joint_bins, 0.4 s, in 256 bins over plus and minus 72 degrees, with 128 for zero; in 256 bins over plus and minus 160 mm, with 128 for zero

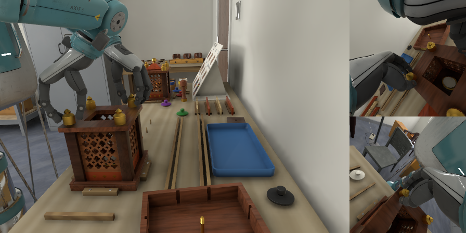R joints 69 12 -88 84 100 -102 -116, 319 -51 1002, 0 0 -100, -98 -18 0, 27, tips 15 26 124, 23 68 126, 6 68 125. L joints 46 30 -68 115 23 -78 53, 429 62 1001, 0 0 -100, -94 34 0, 27, tips 15 -26 124, 24 -67 125, 6 -68 126. Torso joints 450. Base. Camera 590 -494 1153, -9 94 -34, 100 8 -5

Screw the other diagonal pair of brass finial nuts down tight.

125 133 132 131 129 135 142 38 128 134 128 128 121 128 128 124 127 132 133 127 126 141 141 109 40 128 124 128 128 134 128 128 134 128 128 128 128 128
